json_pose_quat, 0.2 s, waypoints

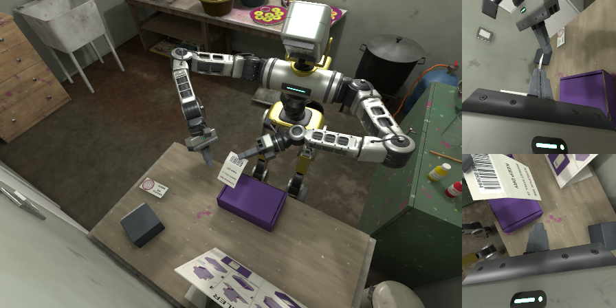R 496 -197 224, 38 46 -80, 91 -34 24, 0. L 451 -83 274, 57 -76 -31, -40 7 -91, 0. Base. Camera 908 133 969, -52 -30 -80, -44 90 -5
{"right": {"position": [0.496, -0.197, 0.224], "rotation": [0.072, -0.760, -0.570, -0.305], "gripper": 0.000}, "left": {"position": [0.451, -0.083, 0.274], "rotation": [0.108, -0.361, 0.724, -0.577], "gripper": 0.000}, "base": [0.000, 0.000, 0.000]}

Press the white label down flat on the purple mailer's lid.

{"right": {"position": [0.496, -0.198, 0.224]}, "left": {"position": [0.451, -0.084, 0.274]}, "base": [-0.003, 0.000, 0.044]}
